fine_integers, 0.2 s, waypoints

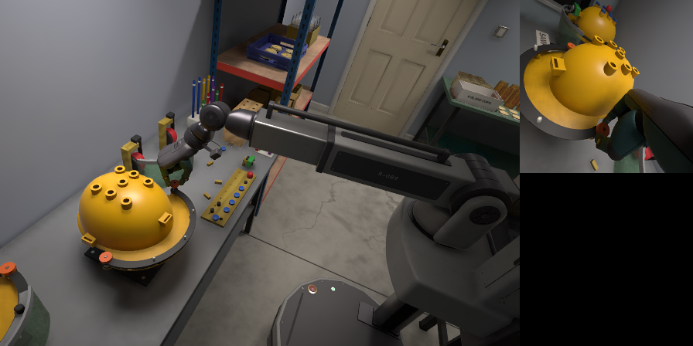R 745 178 199, -3 -3 -100, 76 65 -4, 3, tips 15 30 122, 15 64 123, 7 33 70, -8 29 64, -17 31 57. Base. Camera 395 671 782, 18 -74 -65, -91 -38 18
74532,17810,19949,-13098,-28424,598,314,1533,3040,12151,1541,6441,12252,694,3266,7044,-769,2889,6421,-1710,3102,5673,0,0,0

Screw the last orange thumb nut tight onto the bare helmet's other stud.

74604,17996,19692,-13101,-28425,596,0,1619,4171,11850,1655,5443,12054,692,3268,7035,-790,2910,6284,-1662,3105,5749,3,-2,-1
